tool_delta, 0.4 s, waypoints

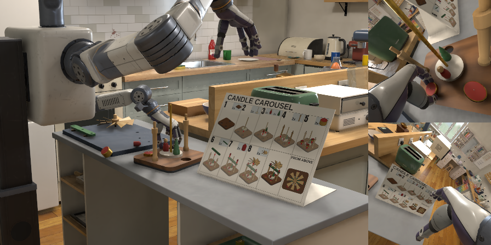R 137 128 1395, 0 100 0, 80 0 60, 96, tips 15 -12 123, 21 106 124, 4 106 125, -13 107 122, -28 104 102. L -63 527 1851, 1 100 2, -98 0 19, 32, tips 15 -22 124, 24 -69 125, 6 -70 125, -10 -43 56, -22 -42 51. Base. Camera 563, 0 23 97, 100 0 0

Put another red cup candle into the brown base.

R500500500 L500500501500500500520t500510500i500488500m500490500r500501504l500501503 B500500500
